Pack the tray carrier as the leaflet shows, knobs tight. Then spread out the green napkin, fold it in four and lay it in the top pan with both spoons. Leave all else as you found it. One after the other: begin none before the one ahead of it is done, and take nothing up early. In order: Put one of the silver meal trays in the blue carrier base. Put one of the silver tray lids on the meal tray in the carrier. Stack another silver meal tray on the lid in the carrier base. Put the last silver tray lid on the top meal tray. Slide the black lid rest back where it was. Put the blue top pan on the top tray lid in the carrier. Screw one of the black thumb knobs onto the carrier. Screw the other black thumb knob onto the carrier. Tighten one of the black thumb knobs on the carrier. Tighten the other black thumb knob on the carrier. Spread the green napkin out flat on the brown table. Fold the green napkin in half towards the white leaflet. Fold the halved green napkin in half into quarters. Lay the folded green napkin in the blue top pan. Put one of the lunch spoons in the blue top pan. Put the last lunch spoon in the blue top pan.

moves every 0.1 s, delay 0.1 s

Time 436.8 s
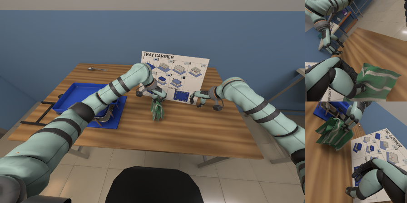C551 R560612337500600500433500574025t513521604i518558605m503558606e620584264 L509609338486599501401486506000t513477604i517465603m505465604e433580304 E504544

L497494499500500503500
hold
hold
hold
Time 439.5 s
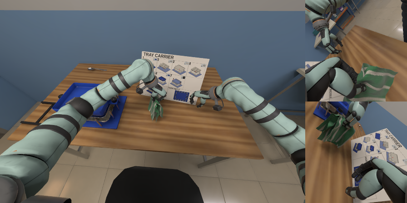C551 R561612337500600500433500575025t513521604i518558605m503558606e621583263 L508607338483598501402483506000t513477604i517465603m505465604e432579305 E504544

R514491492504510501500 L478498499
R521489490505513501500 L473498499
R525488488506515501500 L471499499
R527487487506517501500e512497472 L473500499
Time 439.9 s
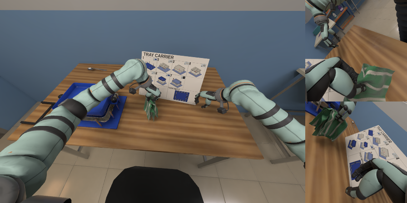C551 R569609334498600506446494584025t513521604i518558605m503558606e627581254 L498607338483598501402483506000t513477604i517465603m505465604e423579303 E504544

R528486487506518501500 L484507499500500505500
R528486488506517502500 L497515499500500509500
R528487488506517501500 L511519498500500511500
R528488488506518501500 L520519498501500512500e530502507
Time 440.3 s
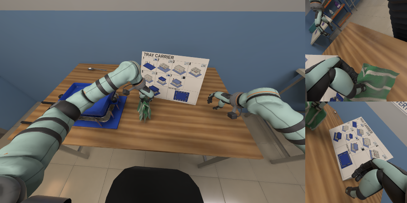C551 R581603330499599516471484594025t513521604i518558605m503558606e632579241 L493612338474597501404474506000t513477604i517465603m505465604e424579303 E504544

R528487487506518501500 L526514497501500510500
R527486487506517501500e503501475 L529507496501500507500
R527487487506517501500 L530504496501500506500
R526487487506517501500 L530504497501500506500
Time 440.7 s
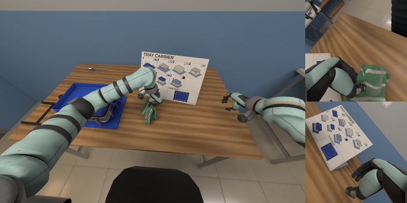C551 R594598325502597525497475597025t513521604i518558605m503558606e633578229 L504618337461592501408461506000t513477604i517465603m505465604e439578307 E504544

R525487488506516501500 L529505497501500505500
R522489490505515501500 L528507497501500503500
R516492492504511500500 L527509497501500502500
R509494495503507499500 L526512497
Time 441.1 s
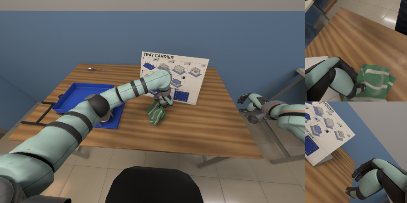C551 R605593321507594532520467592025t513521604i518558605m503558606e633580222 L517622337454589502411454505000t513477604i517465603m505465604e454577307 E504544

R504496497 L525515497
R500498498500501500500 L523516497
L522516497
L521516497500500498500
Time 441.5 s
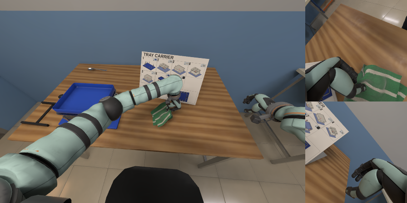C551 R607593320508594533524466591025t513521604i518558605m503558606e633580221 L529629336453588502412453505000t513477604i517465603m505465604e466578303 E504544

R499498499 L521516497500500496500
L520515497501500495500e520498493
L517513498501500494500e515495495
L514511498500500493500e511496496
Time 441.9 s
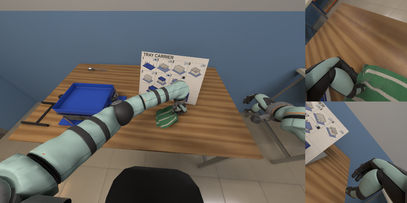C551 R607593320508594533524466591025t513521604i518558605m503558606e632580221 L538637335458591502410458505000t513477604i517465603m505465604e475577300 E504544

L510508498500500494500e507499498
L507505499500500495500t502479493e504500499
L504502499500500496500t501485496i500504498m499498499e502499500
L501499499500500497500t500496499i501487502m499484502e500498500
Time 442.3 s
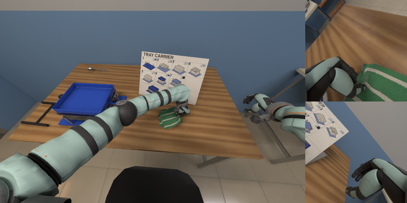C551 R607592320508594533524466591025t513521604i518558605m503558606e633580221 L543640335465594501406465505000t513477604i517464603m505465604e476576300 E504544

L500498498500500498500t499505500i500476502m499477501e500498500
L501498498500500498500t499509501i500478501e501498501
L501498499500500498500i499483500m500487499e501498501
L501498499500500498500i499493500m500494500e500498501
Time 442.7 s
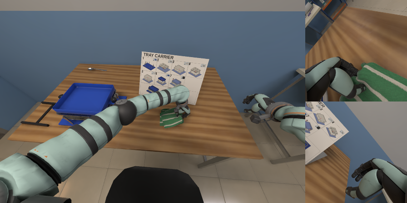C551 R607593320508594533524466591025t513521604i518558605m503558606e633580221 L544641335468595502405468505025t513481604i519443605m504443605e476576301 E504544

L501498499500500498500t500501500e500496500
L500498499500500498500e501497500
L501498499500500498500i500498500e501498500
L501499498500500498500i500499500e501498501
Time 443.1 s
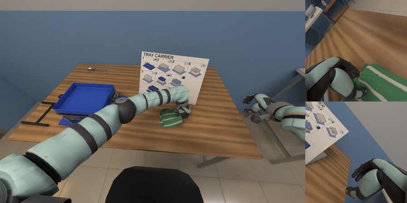C551 R607593320508594533524466591025t513521604i518558605m503558606e632580221 L545641335471596501404471506032t513483604i517438605m504439605e475575301 E504544

L501498498500500498500e500498501
L501497499500500497500i500500501e500498500
L501494499500500496500e497499502
L500490498500500495500
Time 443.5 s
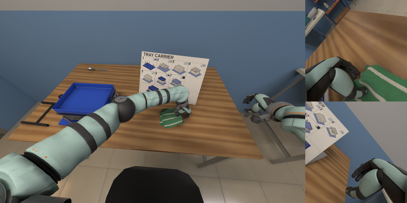C551 R607593320508594533524466591025t513521604i518558605m503558606e632580221 L546640335475597501403475506032t513483604i517438606m504439605e474574302 E504544

L499484499499500493500
L499479499499500491500t500503500i500498499m500497500
L499478499499500491500t500508500i500492499m500492500
L500478499499500492500t500509501i500491500m500491500
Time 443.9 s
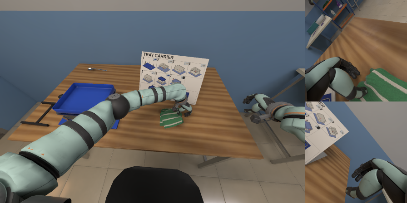C551 R607593320508594533524466591025t513521604i518558605m503558606e632580221 L547633335485599501401485506034t512484604i517438605m504437605e466573305 E504544

L501474499499500492500t500506500
L501472499500500492500t500503500
L501476499500500493500
L501483498499500496500
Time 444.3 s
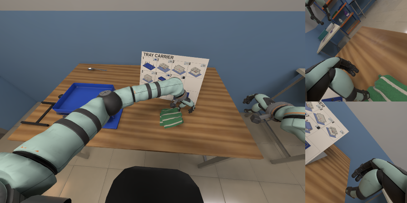C551 R607593320508594533524466591025t513521604i518558605m503558606e633580221 L548624335496600500400496506049t512491604i518430606m504430605e461572307 E504544

L500491499499500498500
L499496499
hold
hold
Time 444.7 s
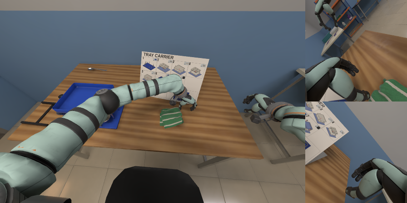C551 R607593320508594533524466591025t513521604i518558605m503558606e633580221 L549620335500600499400500506050t512492604i518429606m504429605e460571308 E504544

L496504499500499500500t500501500i500499500m500499500
L493510499501497500500
L489518499501494500500
L487524498500493500500e488510498
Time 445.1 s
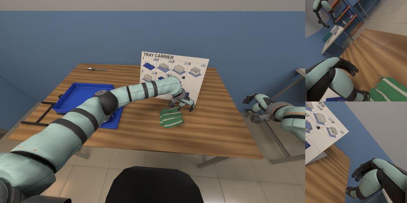C551 R607593320508594533524466591025t513521604i518558605m503558606e632580221 L546625335500600500400500501051t512492604i518429606m504429605e457574308 E504544

L490525498500495500500
L494523499
L497521499500499500500
L499519499
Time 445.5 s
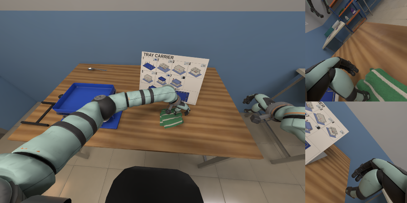C551 R607593320508594533524466591025t513521604i518558605m503558606e633580221 L544636335500600500400500496051t512492604i518429606m504429605e455579306 E504544

L499515499
L499510499
L499507499
L499506499
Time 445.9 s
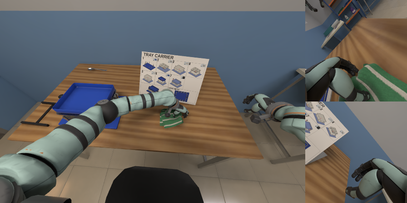C551 R607593320508594533524466591025t513521604i518558605m503558606e633580221 L544642335500600500400500496051t512493604i518429606m504429605e457582304 E504544

hold
Lt501495500i500504500m500505500
hold
Lt501494500m500505500
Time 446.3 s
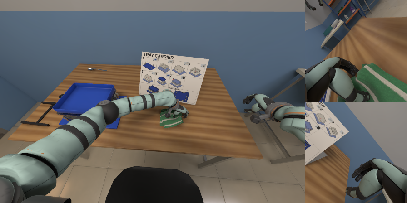C551 R607593320508594533524466591025t513521604i518558605m503558606e633580222 L544642335499600500400499496048t512492604i518431606m504432605e457582304 E504544

Li500505500m500505500
Li500505500m500505500
Lt501499501i500505500m500505500
Li500506500m500505500
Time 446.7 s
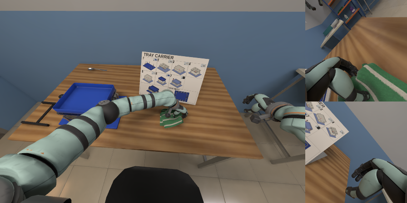C551 R607593320508594533524466591025t513521604i518558605m503558606e633580222 L544642335499600500400499496043t512492604i517436606m504438605e458582304 E504544

Lt501499500i500506500m500505500
Lt501500500i500507500m500505500
Li500507500m500505500
Li500507500m500505500
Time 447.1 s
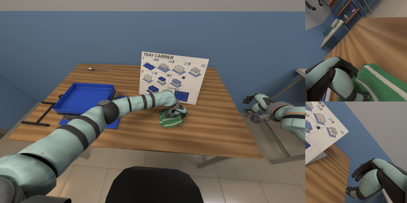C551 R607593320508594533524466591025t513521604i518558605m503558606e633580222 L544642335499600500400499496037t512493604i517443606m504444605e457582304 E504544

Li500508499m500505500
Li500508499m500505500
Li500507500m500506500
Li500505500m500506500
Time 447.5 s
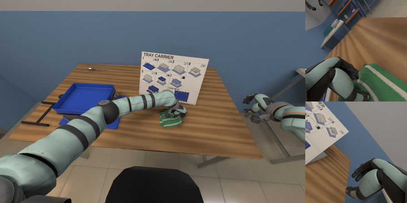C551 R607593320508594533524466591025t513521604i518558605m503558606e633580222 L544642335499600500400499496030t512493604i518451606m504450606e457582304 E504544

Li500506500m500506500
Li500507499m500506499
Li500508498m500506499
Li500507498m500506500
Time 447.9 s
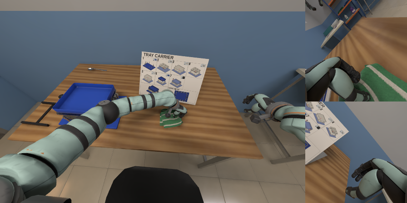C551 R607593320508594533524466591025t513521604i518558605m503558606e633580222 L544642335499600500400499496024t512494604i518457606m504457605e457582304 E504544

Lm500505500
Lt501491500m500501499
Lt501482499i499508497m500502498
Lt502475496i498512494m500505497
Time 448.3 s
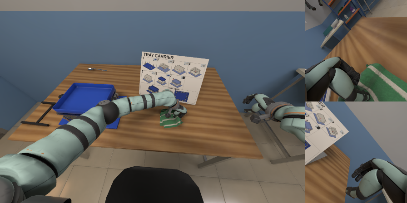C551 R607593320508594533524466591025t513521604i518558605m503558606e633580222 L544642335499600500400499496020t512493604i518460605m504461605e457582304 E504544

Lt502473495i498513493m501506497
Lt502478495i498509495m501506498
hold
hold
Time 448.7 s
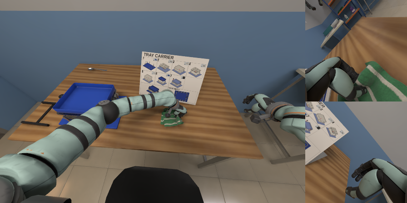C551 R607593320508594533524466591025t513521604i518558605m503558606e633580222 L544642335499600500400499496003t513481604i517466602m505465604e457582304 E504544

Lt502480495
L499502499i498508496
L499499499t502477493i498510494m499505497
L499495499t502476493i498511494
L499489499t502476493
L498483498t502476492i498512493
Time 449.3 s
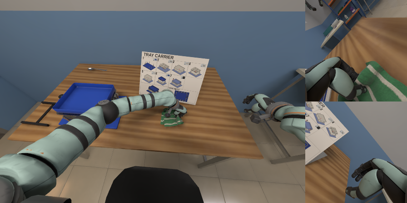C551 R607593320508594533524466591025t513521604i518558605m503558606e633580221 L544641335499600500400499496002t513479604i517465603m504464604e456581304 E504544

L496477498
L492472499
L489468499
L487466499
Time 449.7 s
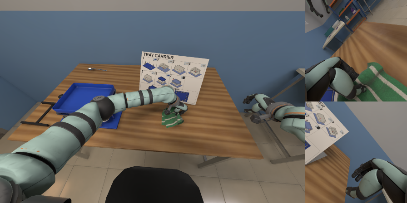C551 R607593320508594533524466591025t513521604i518558605m503558606e633580221 L541631334500600500400500496001t513478604i517465603m504464604e451576308 E504544

L486465499
L485465499
L483466498
L480465499e480478505
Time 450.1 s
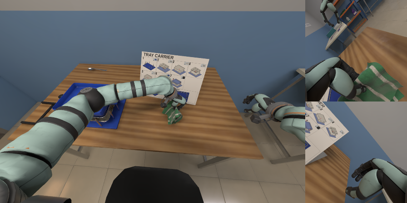C551 R607593320508594533524466591025t513521604i518558605m503558606e633580221 L535616334500600500400500496001t512478604i517465603m504464604e442568310 E504544

L476465500e478477504
L473466500
L472466500
L471467500
